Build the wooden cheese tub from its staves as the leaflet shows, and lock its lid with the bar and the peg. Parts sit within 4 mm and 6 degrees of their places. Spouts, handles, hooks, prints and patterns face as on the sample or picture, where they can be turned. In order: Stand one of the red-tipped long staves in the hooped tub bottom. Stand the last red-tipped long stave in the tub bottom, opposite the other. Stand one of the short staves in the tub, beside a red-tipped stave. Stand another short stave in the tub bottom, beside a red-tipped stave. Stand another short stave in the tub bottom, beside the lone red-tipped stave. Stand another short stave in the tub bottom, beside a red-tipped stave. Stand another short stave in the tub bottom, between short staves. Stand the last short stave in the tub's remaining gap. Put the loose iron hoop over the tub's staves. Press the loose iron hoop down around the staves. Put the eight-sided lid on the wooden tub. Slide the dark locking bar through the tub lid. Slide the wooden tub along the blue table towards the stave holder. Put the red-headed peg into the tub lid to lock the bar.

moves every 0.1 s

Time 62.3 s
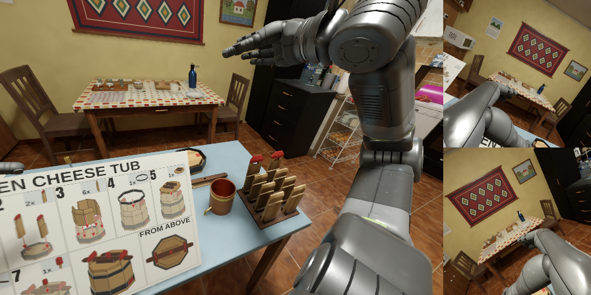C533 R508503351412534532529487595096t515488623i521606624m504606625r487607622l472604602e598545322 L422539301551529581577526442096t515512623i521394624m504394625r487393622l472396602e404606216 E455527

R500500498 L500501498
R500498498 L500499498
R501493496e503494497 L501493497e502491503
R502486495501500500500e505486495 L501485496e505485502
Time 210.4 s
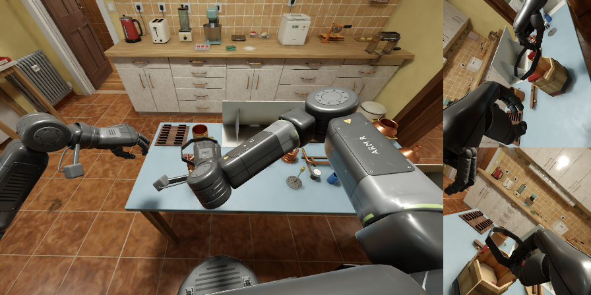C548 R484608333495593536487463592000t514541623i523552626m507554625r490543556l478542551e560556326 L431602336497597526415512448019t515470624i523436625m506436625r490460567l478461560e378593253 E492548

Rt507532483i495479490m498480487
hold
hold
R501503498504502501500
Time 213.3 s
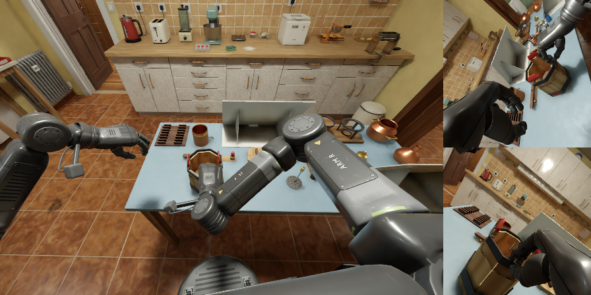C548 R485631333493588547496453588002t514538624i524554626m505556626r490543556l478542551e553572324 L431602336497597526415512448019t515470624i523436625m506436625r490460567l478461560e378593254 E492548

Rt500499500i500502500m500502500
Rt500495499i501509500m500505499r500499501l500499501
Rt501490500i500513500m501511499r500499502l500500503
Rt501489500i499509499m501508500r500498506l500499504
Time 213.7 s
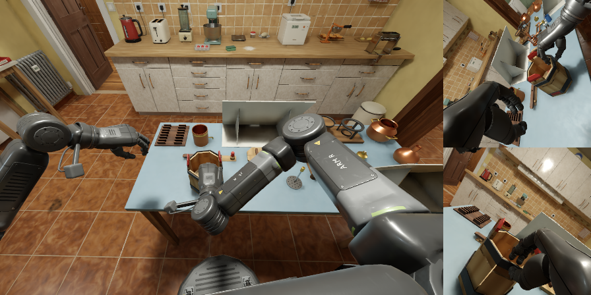C548 R485631332493588547496453588014t514533623i525561626m505561625r490542557l478542552e553572324 L431602336497597526415512448019t515470624i523436625m506436625r490460567l478461560e378593254 E492548

Rt501493501m501504501r500499504l501498506
Rt500499501r500498506l501498503
Rt500502501i500499500m500499500r500499505l500499502
Rt500503500l500500502
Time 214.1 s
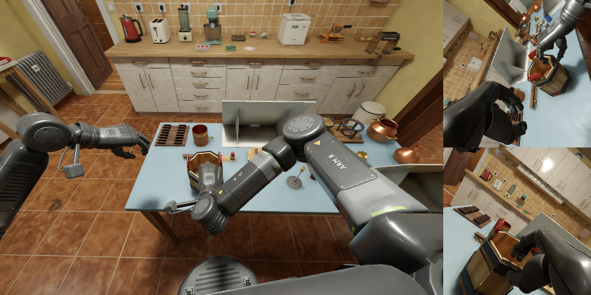C548 R485631333493588547496453588023t515527625i524565625m506565626r490540563l478540557e553572324 L431602336497596526415512448019t515470624i523436625m506436625r490460567l478461560e378593253 E492548

hold
Rr500500501
hold
hold
R502493501t500494500i500506500m500506500l501499501 L508499501498497499500t500507500i500493500m500494500
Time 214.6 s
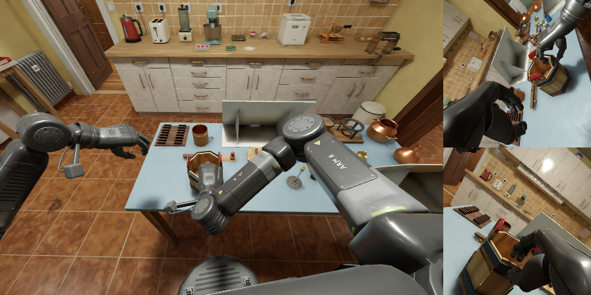C548 R485631332493588547496453588021t515529624i524564625m506565625r490540566l478540559e553572324 L431602336497597526415512448019t515470624i523436625m506436625r490460567l478461560e378593253 E492548

R503487502499499501500t500489500i500512500m500512500e506488503 L515499504496493499500t500512500i500487500m500488500
R505483504497499502500t500484500i500516500m500516500 L519501506494488498500t500517500i500483500m500484500
R506484505495499503500t500482500i500517500m500517500 L519503506493485496500t500518500i500482500m500483500
R507485507494499505500i500512500 L518505505492484495500
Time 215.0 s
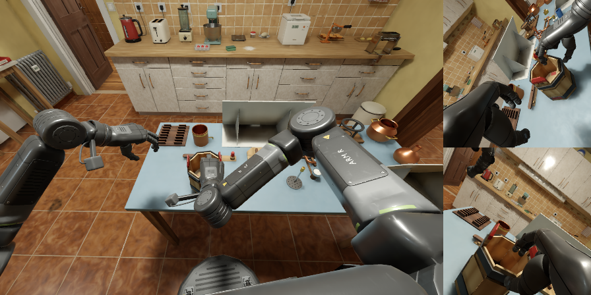C548 R486625334491589544496456590052t515514624i524580626m506581625r490540566l479539560e557567325 L437603338497598518425510435052t515487624i523419625m506420625r490460567l478461560e382595259 E492548

R508486509492499506500t500493500 L517505504492484495500
R509486511491499506500 L516506504493483495500
R510487512491499507500 L516506505493483494500
R511488512491498507500e532485495 L516506505493483493500
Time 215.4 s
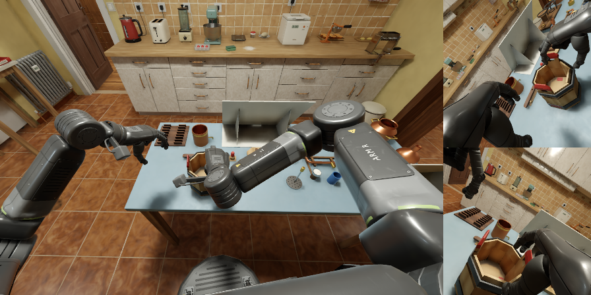C548 R489620338482593532498467594065t515507624i524587626m506587625r490540566l479539560e569562324 L444606340503600507443507418066t515494624i523413625m507414625r490460567l478461560e387598264 E492548

R511489512490498507500 L515506504493483493500
R510489512490499507500 L515507504494483493500
R511491512491499507500 L515507504495484493500
R511492513491498507500 L514507504495484492500
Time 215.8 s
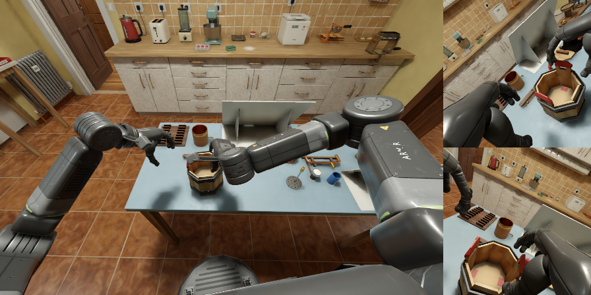C548 R492617342474594520499479598065t515507624i524587626m506587625r490540566l479539560e582557321 L449609342511599500462504408066t515494624i523413625m507413625r490460567l478461560e393602267 E492548

R511494513491498507500 L514507503495483492500
R510496513491499507500 L514507503496483491500
R510499513491499507500 L514507503497483491500
R508503510492499506500 L514508503497483491500
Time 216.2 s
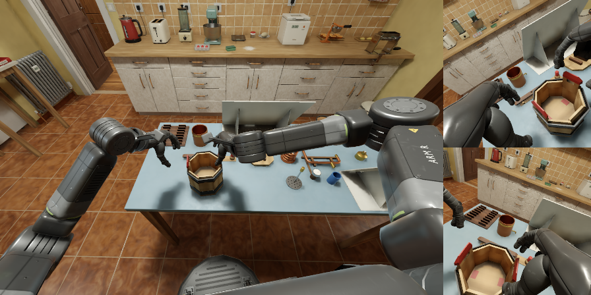C548 R496616348463593506498493600065t515507624i524587626m506587625r490540566l479539560e592556317 L456613344525597498489501401066t515494624i523413625m506413625r490460567l478461560e398607268 E492548

R506508507493499505500 L514508503498484491500
R505511505494499504500 L513509503499484491500
R504512503496499504500e504503497 L513509503499484491500
R502513501e501504499 L514510502499486492500
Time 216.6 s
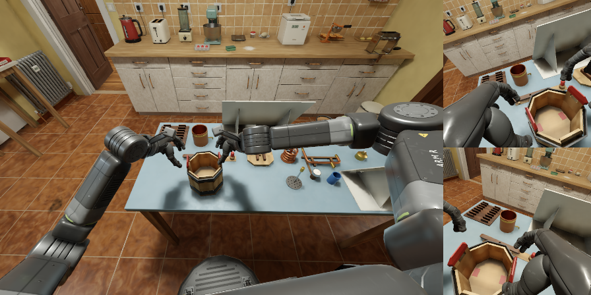C548 R498619351458591498497501600065t515507624i524587626m506587625r490540566l479539560e595557315 L461616345537593502509499400066t515494624i523413625m506413625r490460567l478461560e405613266 E492548

R501513500499500501500e499506500 L513513501500488494500
R500512499e499508500 L508517501500493496500
R500512499 L504520500500497498500
R499511499 L501520500
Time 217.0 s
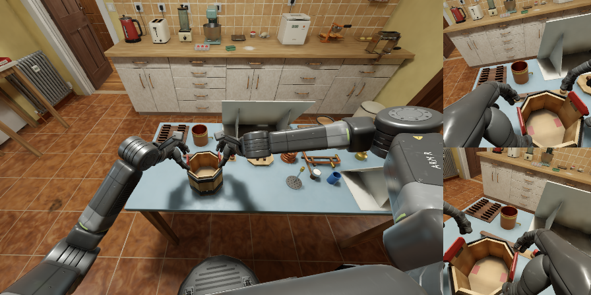C548 R498624351456590496497503600065t515507624i524587626m506587625r490540566l479539560e595560315 L466622347543590507523496403066t515494624i523413625m507413625r490460567l478461560e410618263 E492548

R499510499 L500518499
R500505499 L500510499
hold
R500499499 L500499499
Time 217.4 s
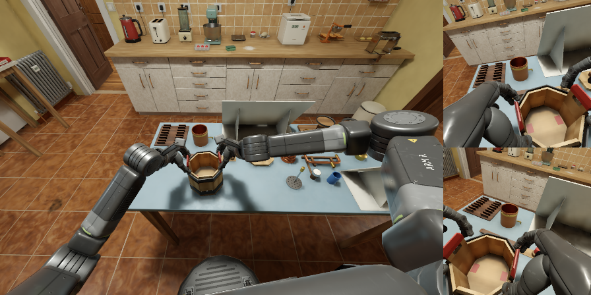C548 R498628351456590496497503600065t515507624i524587626m506587625r490540566l479539560e595562315 L466629347543590507523496403066t515494624i523413625m507413625r490460567l478461560e410619260 E492548

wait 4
R499499499 L499498498
hold
hold
hold
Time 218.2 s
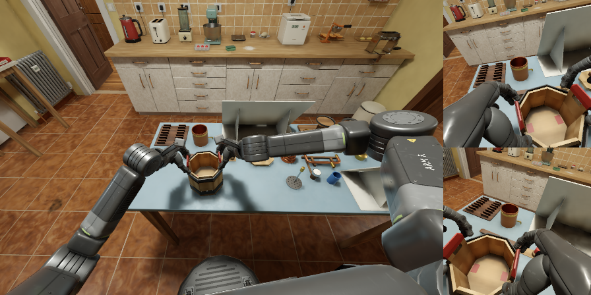C548 R498628351456590496497503600065t515507624i524587626m506587625r490540566l479539560e594562315 L466628346543590507523496403066t515494624i523413625m507413625r490460567l478461560e410619260 E492548

R500501498 L500501499
R499504498499500500500 L500504499
R499506499 L500506500
R500506501 L500506501
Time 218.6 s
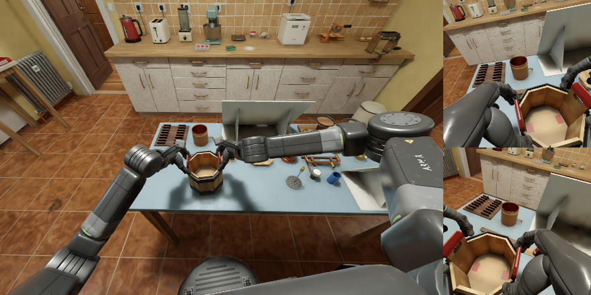C548 R497630351456590495497504600065t515507624i524587626m506587625r490540566l479539560e594563315 L466630347543590507523497403066t515494624i523413625m507413625r490460567l478461560e410620260 E492548

R500506501 L500506501
R500507501 L500506501
R500508501 L500506502
R500509501 L500506502
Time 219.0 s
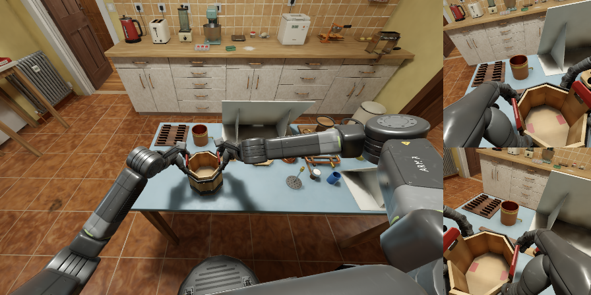C548 R497633352456590495497504600068t515505624i524589625m506587625r490540566l479539560e593565315 L466633348543590508523497403066t515494624i523412625m507413625r490460567l478461560e410620260 E492548

Rt499503500 L500505501
Ri500497500 Li500501501
Rt499504500
Rt499505500 Lt500499501
Rt498505500i500496500 L501503499i500502500
R499500499
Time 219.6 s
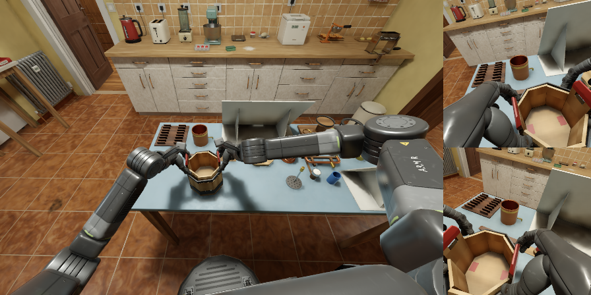C548 R497633352456590495497504600069t516504624i524589625m506587625r490540566l479539560e593565315 L466633348543590508523498403066t515494625i524412625m507413625r490460567l478461560e410620259 E492548

R498495499t498506500 Lt500498500
R498494499i500495500
R497498498t499506500
R498502498 Lt501498500
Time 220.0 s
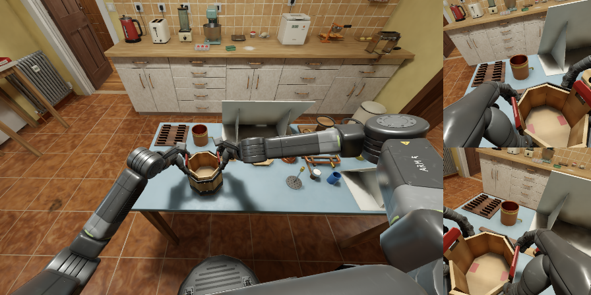C548 R497632352456590495497504600065t513507624i523588625m506587625r490540566l479539560e593564315 L466633348543590508523497403066t514494625i524412625m507413625r490460567l478461560e410620259 E492548

R499503499t501504501 L502500499
R500504499i501495501 L503501500t501498500
R500507499t501504501 L503502500i499503501
R499509499 L503505499t502498500
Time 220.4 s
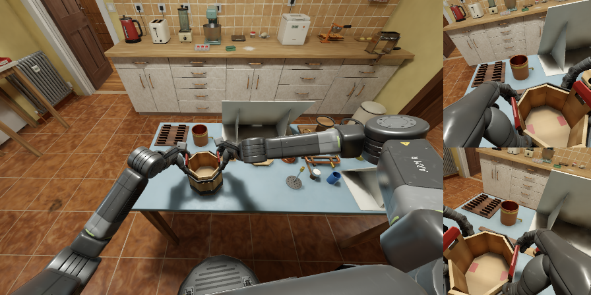C548 R497632353456590495497504600066t514506625i524587626m506587625r490540566l479539560e593565315 L466633349543590508523498403066t514494624i524412625m507413625r490460567l478461560e411620260 E492548

R499510498t501504500e497503501 L502507499
R498510498i500499500m500498500 L502508499i500503500
R498511499t500508500i500497500m500496500r500500498l500500498 L502510500
R497510498i500497500r500500497 L501510499t500496500i500499499m500502500r500500499l501500499
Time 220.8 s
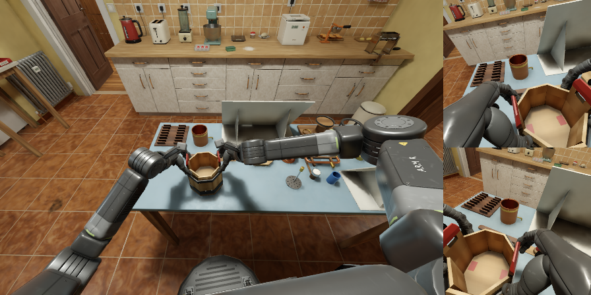C548 R498635353456590495497504600066t514505624i524588626m506584625r490540565l479539559e593565316 L466634349543590508523497403066t516495624i523413626m507413625r490460567l478461560e411620260 E492548

Rl501500497 Lt500491500i500499500m500504500r500500497l501500498
R497508499t501509500i500495500m500498500r500500497 Ll501500497
Rt501508500r500500497l501501497 Lt499500500i500502500m500498500r500500501l500500501
Rt501506500i500496500m500500499 Lr500500502
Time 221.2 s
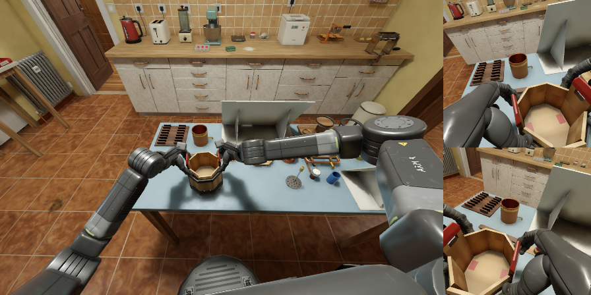C548 R498635353456590494496505600064t514506624i524588626m506582625r490540562l479539556e593565316 L466634349544590507523496403064t516493624i523411626m506416625r490460564l479461558e410620260 E492548

R497506499t501505500i500497500m500501500r500501498l500501499 Lt498501501m500496501l500500502
R497501498t501505500r500501500 L501502499i500503500m500498500
R497496498t501504500r500501501l500500501 L501498498
R497498497i500497500r500500502l500500502 L500499497
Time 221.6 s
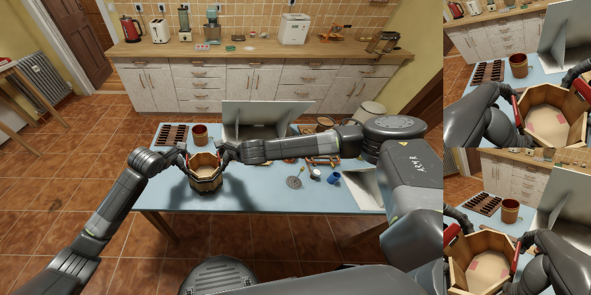C548 R497634352456590494496504600063t514507624i523587625m506583625r490541561l479540555e593565315 L466634348543590506523496403067t515494625i523413625m507412625r490460566l479461560e411620259 E492548

R498501497 L499502497i501502500
R499502498t501499501i501500500m500504500r500499505l500499504 L499503498t499499500i501502500
R500503500t502499501r500499503l500499503 L500504500501501500500m500501500
R500505500i500499500 L501506500
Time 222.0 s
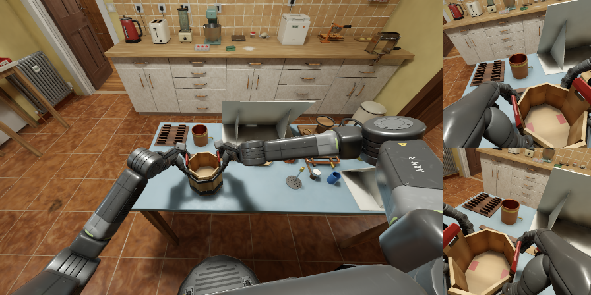C548 R497634352456590495496504600067t514505625i524588625m506586625r491540565l479539559e593566316 L466634348544590507522497403067t516495625i524413625m507413625r490460566l479461560e410620259 E492548

R499508500t502500500r499500501 L500508500
R499510499 L501510499t498497499
R499511499t501503500 L501512499
L501512499t496496499
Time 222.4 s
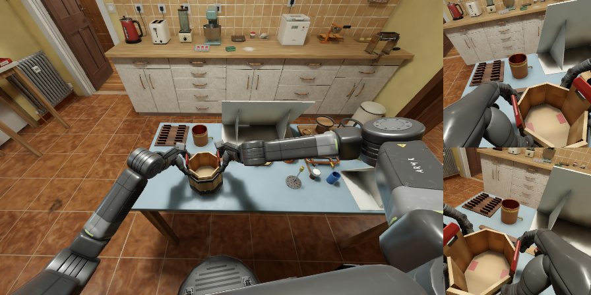C548 R497635353456589495496504600070t516503624i524588625m506587625r490540566l479539559e593567316 L465635349544589507522496403067t517495624i524413625m506413625r490460566l479461560e410620260 E492548

R499510499t501505500 Lt496496500
Rt500506501i499498501 Lt495496501i499501501
Lt495496501
Rt500507501i499497500 Lt494495501
R498506499 Li500502500
R498500499t499508500
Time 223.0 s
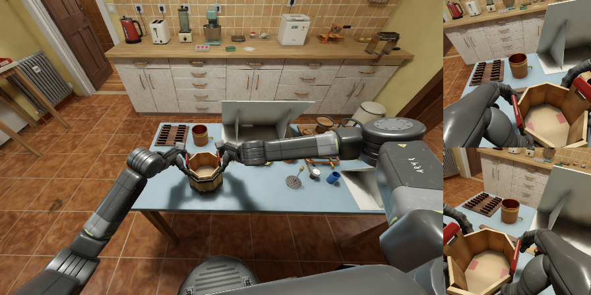C548 R497635353456589495496504600069t516504624i524589625m506587625r490540566l478539559e593566316 L465635349544589506522496403067t517495624i523413626m506413625r490460566l479461560e410620260 E492548

R497497500i499496500 Lt493495500
R497499500t500507500 Lt493494500
R498502501 L502509499t492493500
R500503501i500496500 L503504499i500501499
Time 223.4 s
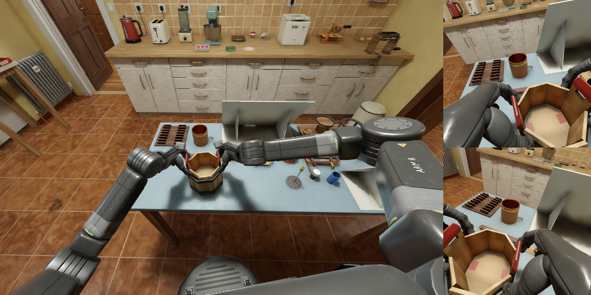C548 R497634352456590495497504600066t514507624i523588625m506587625r490540566l478539559e593566316 L466635349544589506522495403067t516495624i523413626m506413625r490460566l479461560e410620260 E492548

R500504501i500496501 L503504499t492493500i500501499
R500506500e498501501 L502506500t493493500
R500508500 L501509500
R499510500i500496500 L501512499
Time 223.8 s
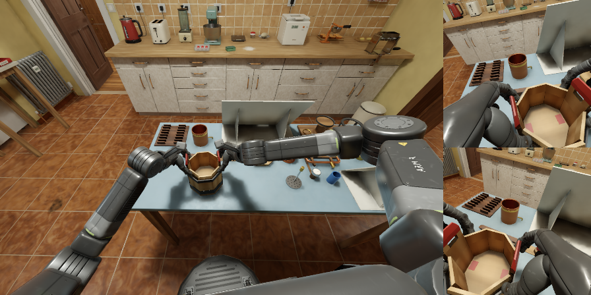C548 R497634353456590495496504600066t516506624i523587626m506587625r490540566l478539559e593565316 L466634349544589507522496403066t514494624i523413625m506413625r490460566l479461560e411620260 E492548

R499512500 L501514500
R498514500i500496500 L501516500t495493500i501502501
R498515500 L501517500
hold
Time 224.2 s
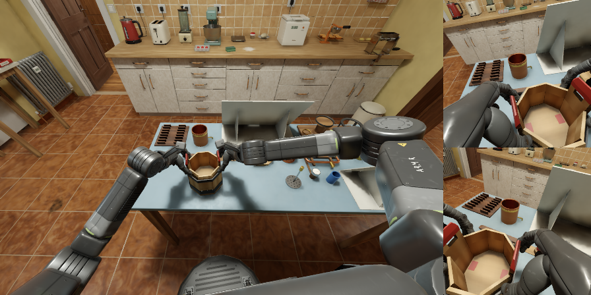C547 R497635353455589495496504600067t516505624i524587626m506587625r490540566l478539559e593566317 L466634349544589506522496403066t515494624i524412625m506413625r490460566l479461560e410620261 E492548

Rt499508501
hold
Rt498509501 Lt495492499
Ri499497500
R498513499t498510501 L502514500t494491500
R498511499t498511500 L502512500i500503500
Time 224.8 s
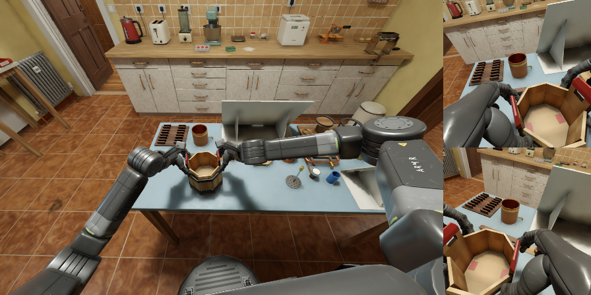C548 R497635353455589495496504600067t516505625i524587625m506587625r490540566l478539559e593566317 L466634350544589506522495403067t515495624i524412626m506413625r490460566l479461560e410620261 E492548

R498509500 L502509501
R499508501t498511500 L502508502t494490500
R499508502 L503507502
R500508502 L502508502t495489500
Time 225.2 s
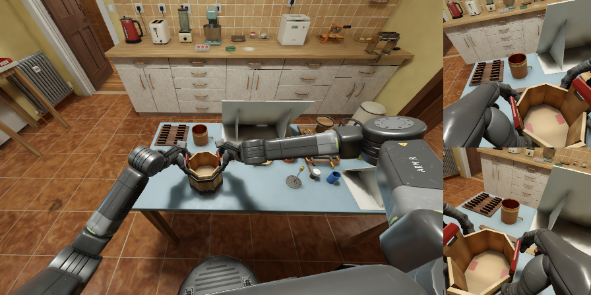C548 R497635353455589495496504600067t515505625i524587625m506587625r490540566l478539559e593566316 L466634350544590506522495403067t514495624i523413625m506413625r490460566l479461560e411620261 E492548

R500508503t498512500 L502508503t496489500
hold
R500508503 Lt497488500
Rt498513499i500497500 Lt497487500
Lt498487500
Rt498514499 Lt498486500
Li501502500
R500506501t498515500i499498500 L501506501t499486500
